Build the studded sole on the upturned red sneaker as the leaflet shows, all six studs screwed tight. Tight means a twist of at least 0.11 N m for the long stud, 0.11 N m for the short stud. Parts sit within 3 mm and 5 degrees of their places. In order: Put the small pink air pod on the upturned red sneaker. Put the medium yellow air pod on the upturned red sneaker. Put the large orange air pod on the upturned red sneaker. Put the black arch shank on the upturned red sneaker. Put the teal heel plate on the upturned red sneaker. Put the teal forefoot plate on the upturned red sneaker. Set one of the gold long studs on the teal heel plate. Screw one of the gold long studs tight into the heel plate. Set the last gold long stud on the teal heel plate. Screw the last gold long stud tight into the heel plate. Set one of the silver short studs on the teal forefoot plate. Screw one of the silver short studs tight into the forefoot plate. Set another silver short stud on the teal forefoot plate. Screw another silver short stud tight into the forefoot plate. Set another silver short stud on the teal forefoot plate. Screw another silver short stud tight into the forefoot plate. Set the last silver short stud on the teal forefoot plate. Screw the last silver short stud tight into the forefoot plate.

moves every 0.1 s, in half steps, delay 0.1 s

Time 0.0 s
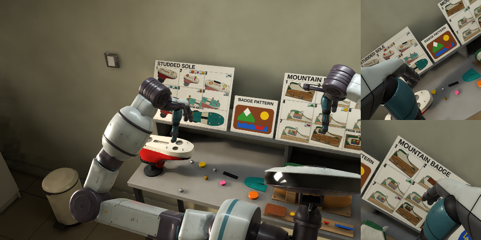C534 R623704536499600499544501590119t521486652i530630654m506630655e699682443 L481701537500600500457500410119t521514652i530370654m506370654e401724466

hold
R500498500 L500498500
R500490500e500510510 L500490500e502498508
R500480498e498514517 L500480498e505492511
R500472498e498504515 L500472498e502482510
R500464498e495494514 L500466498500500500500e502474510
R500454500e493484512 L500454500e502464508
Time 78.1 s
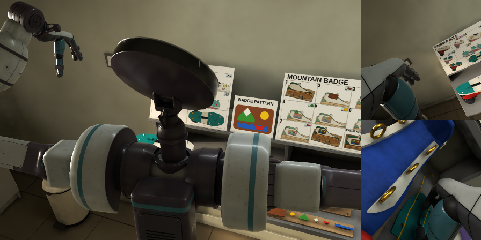C534 R725803474525596488542500591026t524526633i525590635m509554593e650671394 L381633561500600500476500403119t521514652i530370654m506370654e315651471

Ri501495500
Ri501495500
Rt500502500i500495500
Ri500495500
Rt500502500i500495500
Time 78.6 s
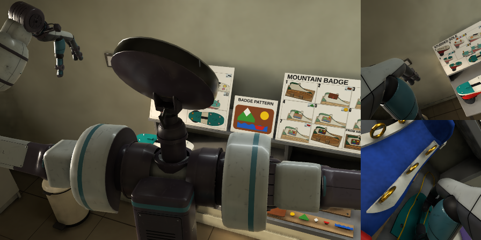C534 R725803474525596488542500591016t524532633i526582635m509554593e650671394 L381633561500600500476500403119t521514652i530370654m506370654e315651471

Rt500499500i500499500
Rt501503499i501497498m500500498
Rt501507497i501493496m500499496
Rt501510497i502491496
Rm500500496
Rt501510497i502489497m500500496
Rm500500496
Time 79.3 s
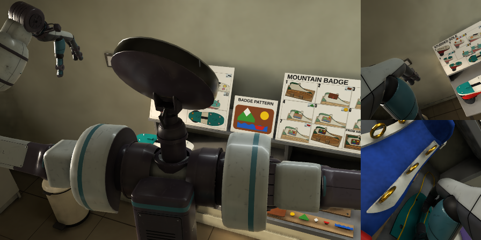C534 R725803474525596488542500591013t524533633i526580635m509554589e650671394 L381633561500600500476500403119t521514652i530370654m506370654e315651471

Ri501489496m500500496
R500500500m500500496
R501494497
R503484496501502502500m500500496
R503468494501506502500
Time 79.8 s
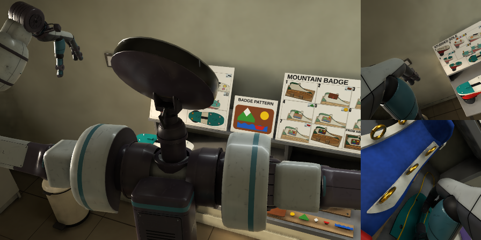C534 R725803474525596488541500591013t525534634i526580636m509554582e650670393 L381633561500600500476500403119t521514652i530370654m506370654e315651471

R502450487501508502500
R497424474501512502500m500502499
R486400466502516504500
R465392465503518505500e480442409
R440398469503520505500e474446410
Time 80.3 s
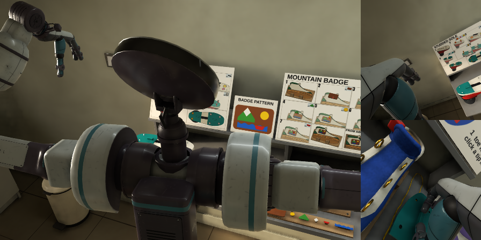C534 R724786469523597487550500587014t525534634i526580636m509556579e649660382 L381633562500600500476500403119t521514652i530370654m506370654e315651471

R412408480503522505500e470454412
R395426496500522504500e472468428
R388440520502520504500e480482451
R380466522499518503500e489494476
R379478534498518501500e498502496
